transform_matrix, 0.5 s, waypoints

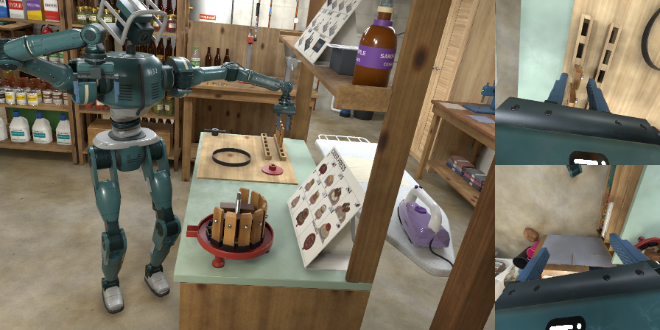R 373 -239 409, 0 0 -100, 26 97 0, 110. L 207 739 137, 21 -12 -97, -53 -85 -1, 36. Base. Camera 1714 -591 798, -73 55 -41, 56 82 9
right matrix: -0.966 0.258 -0.002 0.373 0.258 0.966 -0.003 -0.239 0.002 -0.003 -1.000 0.409; gripper: 0.110
left matrix: 0.822 -0.529 0.210 0.207 -0.514 -0.849 -0.123 0.739 0.243 -0.007 -0.970 0.137; gripper: 0.036
base: 0.000 0.000 0.000

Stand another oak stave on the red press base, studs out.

right matrix: -0.966 0.258 -0.002 0.372 0.258 0.966 -0.003 -0.239 0.001 -0.003 -1.000 0.409
left matrix: 0.822 -0.529 0.210 0.207 -0.514 -0.849 -0.123 0.739 0.243 -0.007 -0.970 0.122; gripper: 0.000
